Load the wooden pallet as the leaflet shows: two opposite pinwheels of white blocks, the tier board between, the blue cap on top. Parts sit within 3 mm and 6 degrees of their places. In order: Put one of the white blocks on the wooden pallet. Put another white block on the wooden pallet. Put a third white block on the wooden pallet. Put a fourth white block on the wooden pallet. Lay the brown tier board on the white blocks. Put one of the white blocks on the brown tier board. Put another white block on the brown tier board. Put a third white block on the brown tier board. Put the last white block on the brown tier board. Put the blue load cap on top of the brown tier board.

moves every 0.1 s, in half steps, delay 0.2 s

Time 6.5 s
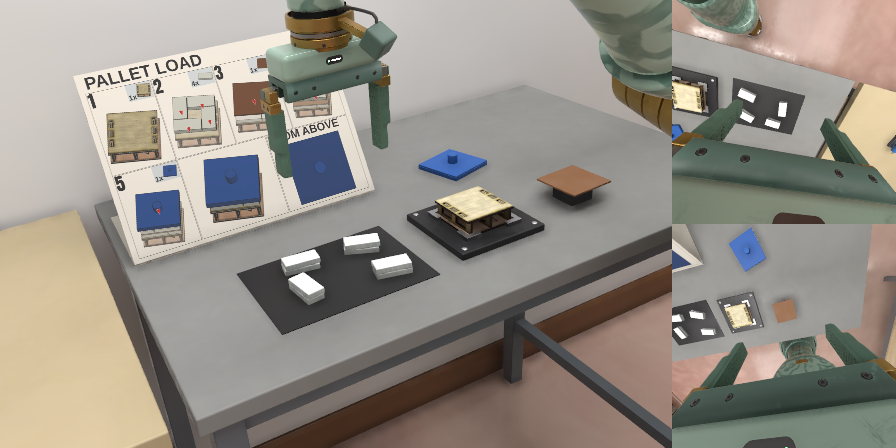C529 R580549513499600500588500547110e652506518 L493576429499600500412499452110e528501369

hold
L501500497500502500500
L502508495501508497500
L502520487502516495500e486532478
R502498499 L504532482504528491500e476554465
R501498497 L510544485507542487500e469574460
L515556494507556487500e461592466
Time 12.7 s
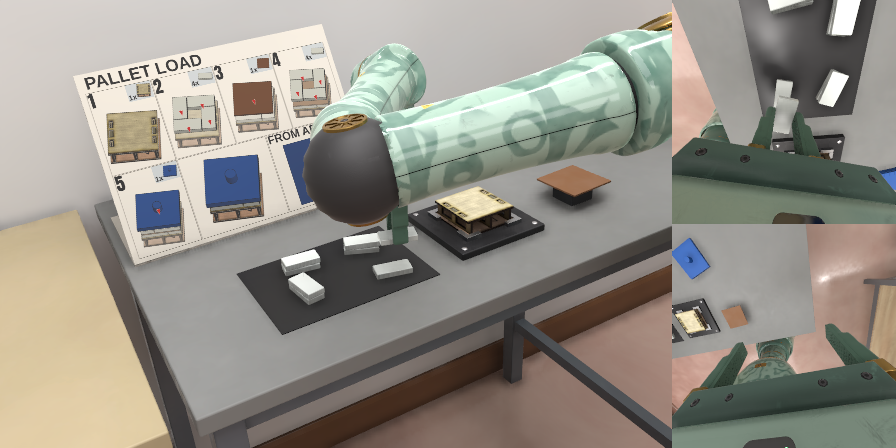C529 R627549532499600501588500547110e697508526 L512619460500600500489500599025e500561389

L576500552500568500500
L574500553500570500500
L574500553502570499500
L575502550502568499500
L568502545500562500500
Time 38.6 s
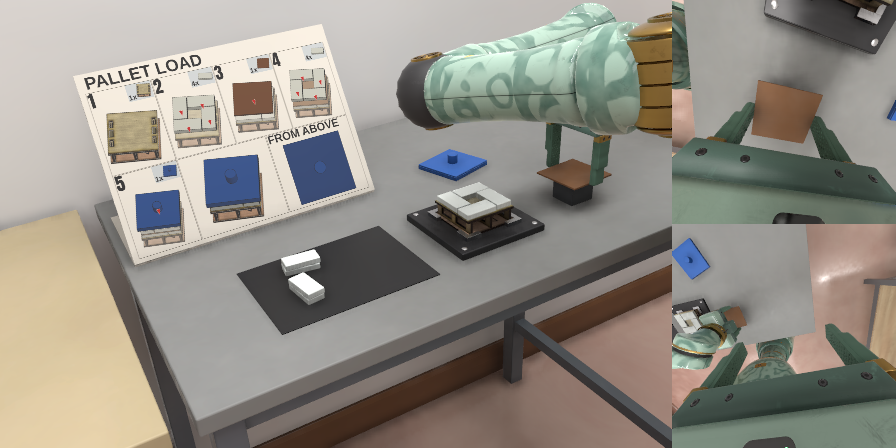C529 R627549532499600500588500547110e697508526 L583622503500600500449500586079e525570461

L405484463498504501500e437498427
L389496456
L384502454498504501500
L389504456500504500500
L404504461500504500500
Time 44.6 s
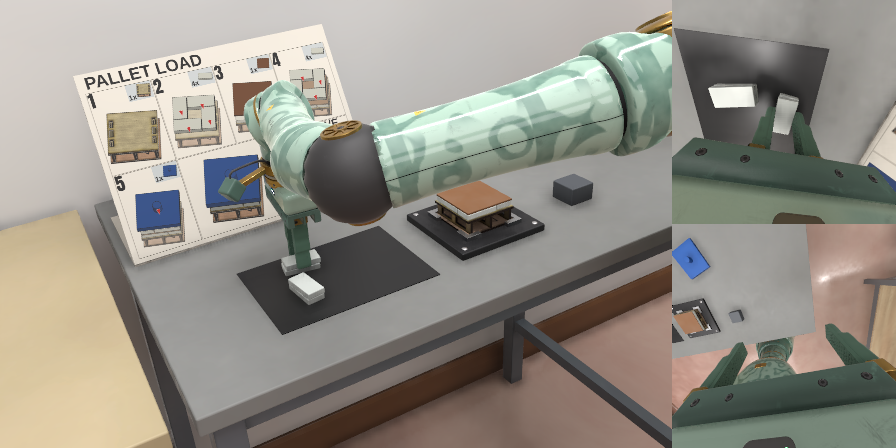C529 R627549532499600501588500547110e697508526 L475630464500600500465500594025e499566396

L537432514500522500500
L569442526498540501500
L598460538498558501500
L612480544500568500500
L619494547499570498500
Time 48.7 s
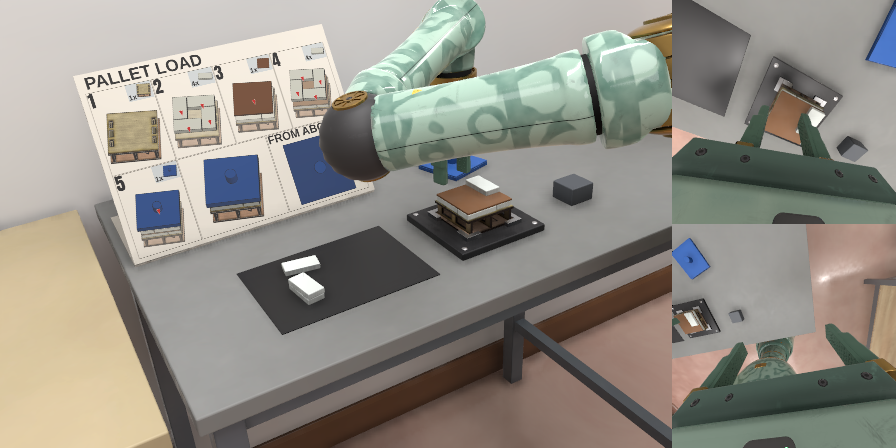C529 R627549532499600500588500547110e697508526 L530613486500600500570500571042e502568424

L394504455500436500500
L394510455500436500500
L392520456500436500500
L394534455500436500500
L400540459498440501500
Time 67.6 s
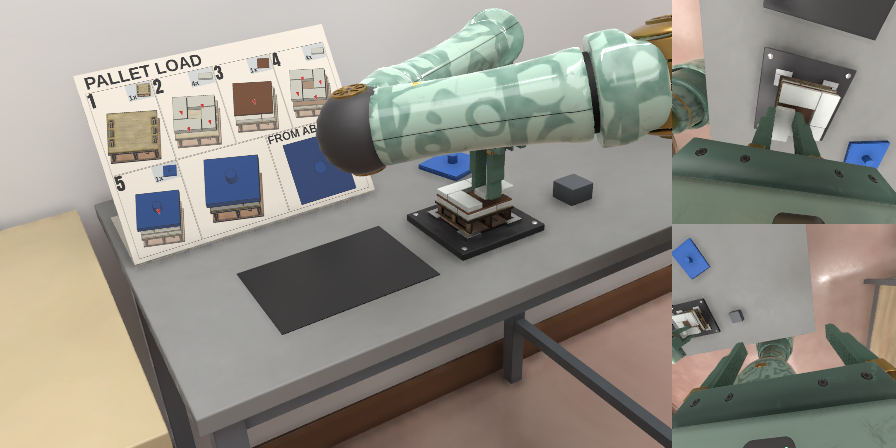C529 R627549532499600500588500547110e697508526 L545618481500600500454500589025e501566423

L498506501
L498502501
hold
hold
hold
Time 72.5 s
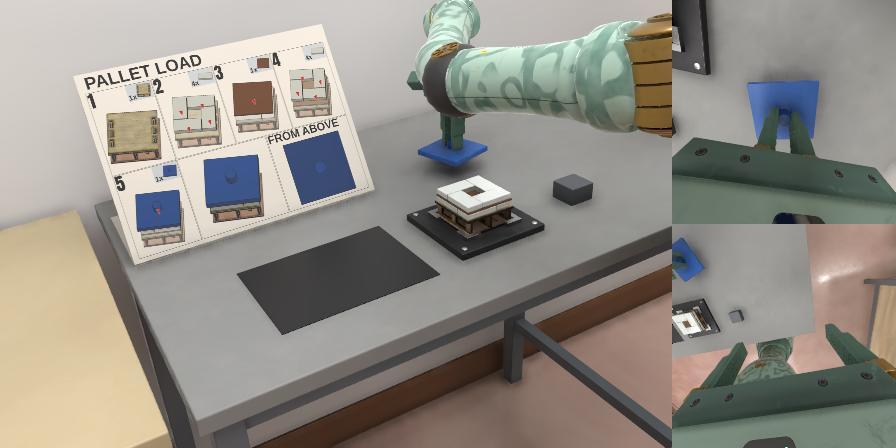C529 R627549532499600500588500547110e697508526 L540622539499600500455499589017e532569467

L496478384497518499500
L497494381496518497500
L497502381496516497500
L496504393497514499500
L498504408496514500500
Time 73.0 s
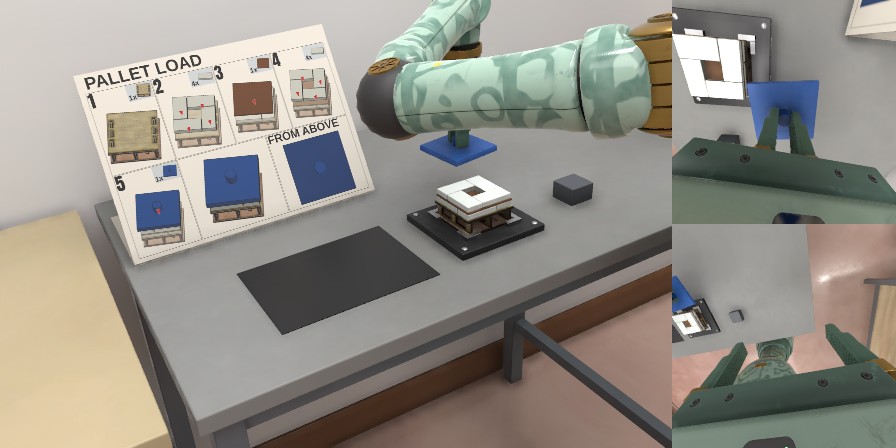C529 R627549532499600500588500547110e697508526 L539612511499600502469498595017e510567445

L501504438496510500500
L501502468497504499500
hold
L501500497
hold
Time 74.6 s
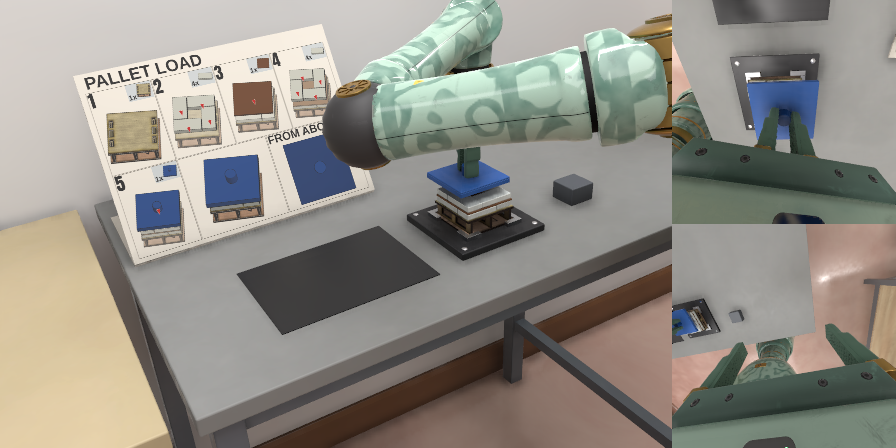C529 R627549532499600500588500547110e697508526 L540613489500600500479500598017e502566428

L503510496
L502510499
L500510500
L500506500
L502502499
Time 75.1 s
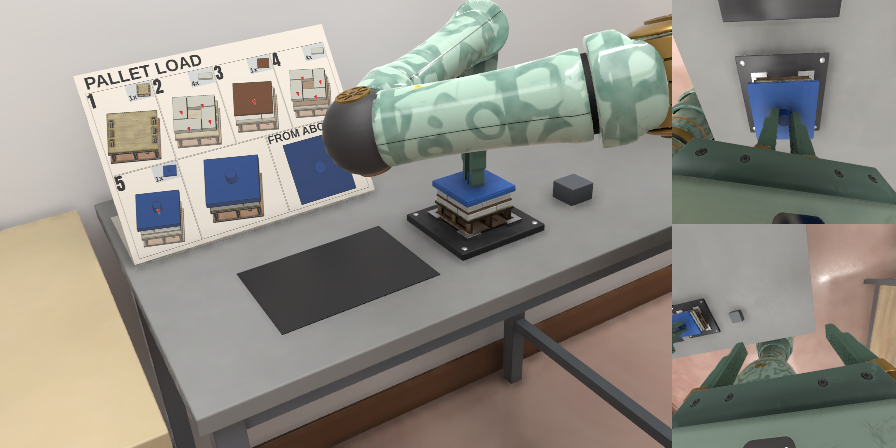C529 R627549532499600500588500547110e697508526 L541616487500600500479500598017e502568427

hold
hold
L500500500
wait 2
L499502498
L499504498
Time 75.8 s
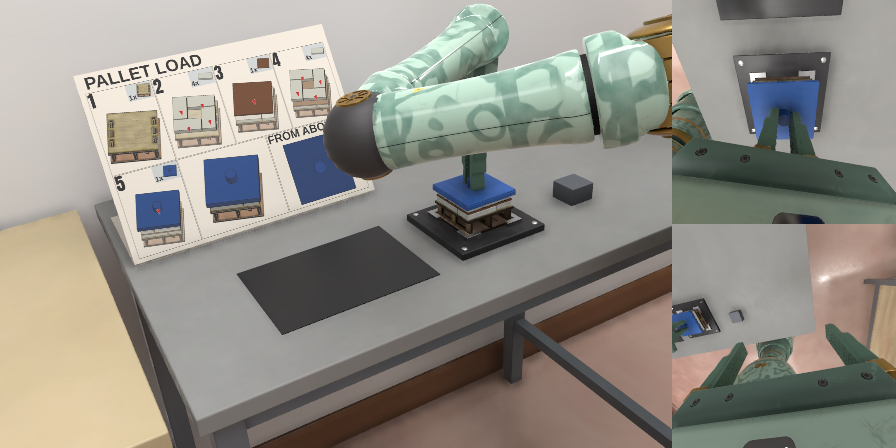C529 R627549532499600500588500547110e697508526 L541617487500600500479500598017e502569426

hold
L502502499500500500518
hold
hold
hold
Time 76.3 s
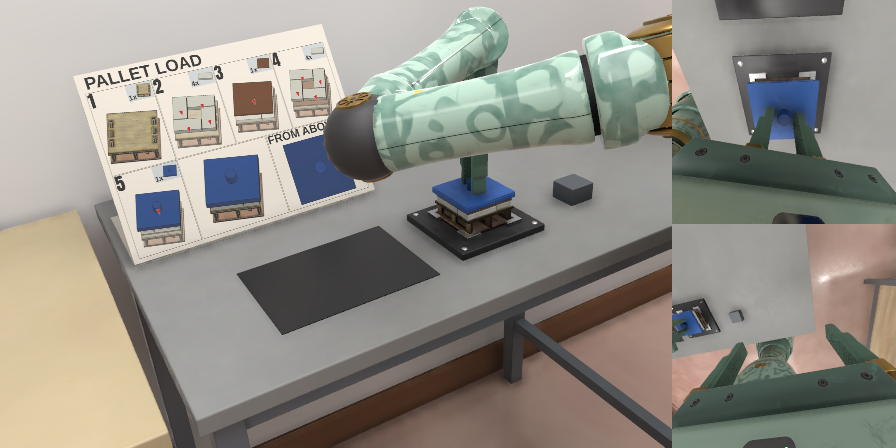C529 R627549532499600500588500547110e697508526 L541618487500600500479500598035e503569426

L500496500
L500490500
L500478500
L501458497
L502440495500500500514
L506432485
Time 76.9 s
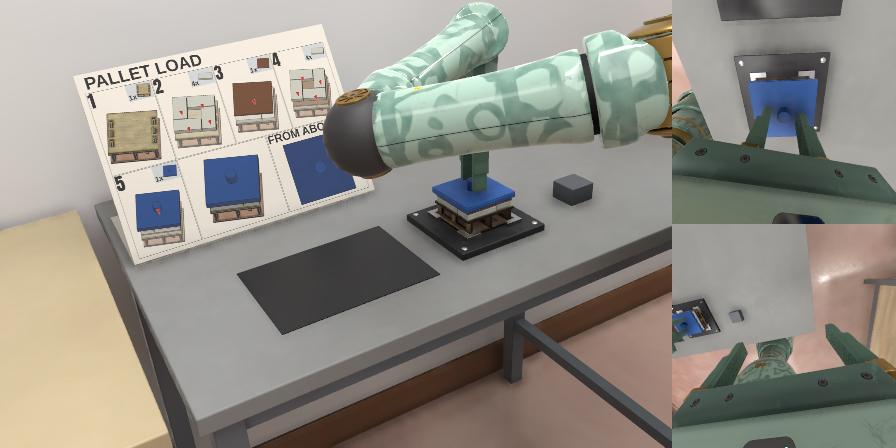C529 R627549532499600500588500547110e697508526 L541615487500600500479500598035e502568427

L511430474500500500512
L515432465
L516436462
L512454471
L507472483
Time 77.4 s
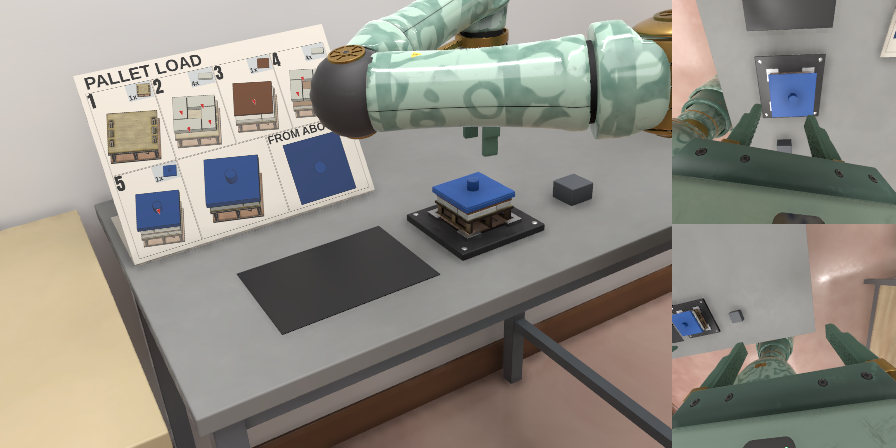C529 R627549532499600500588500547110e697508526 L543597482500600501478499598061e500555425

L504488491
hold
hold
hold
hold
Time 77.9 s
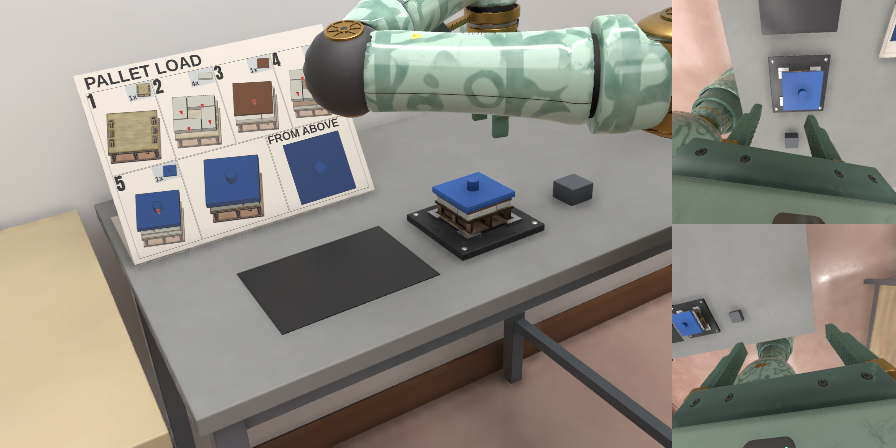C529 R627549532499600500588500547110e697508526 L545590477500600500478500598061e500549423

hold
hold
hold
hold
hold
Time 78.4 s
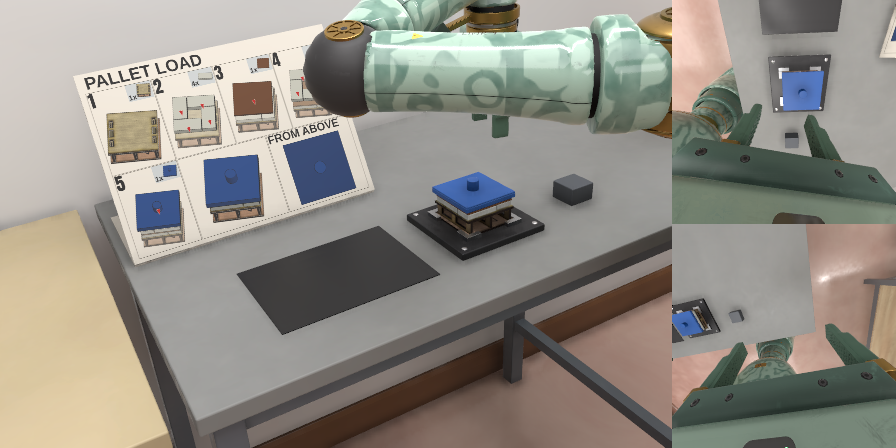C529 R627549532499600500588500547110e697508526 L545590477500600500478500598061e500549423

hold
hold
hold
hold
hold
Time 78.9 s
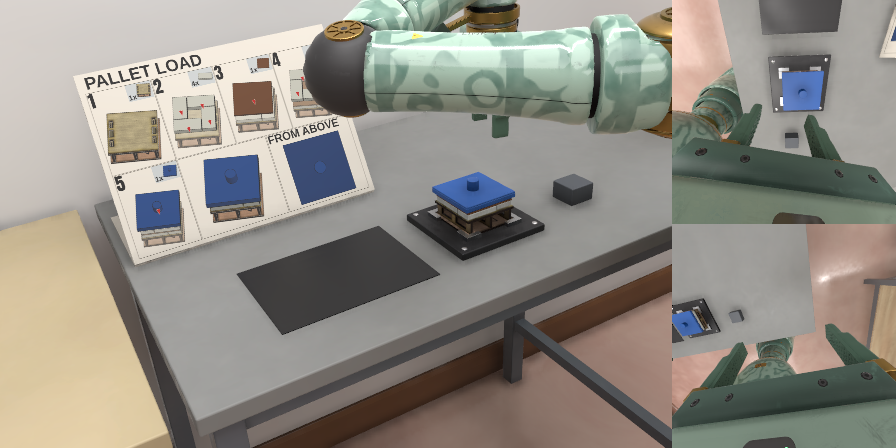C529 R627549532499600501588500547110e697508526 L545590477500600500478500598061e500549423

done
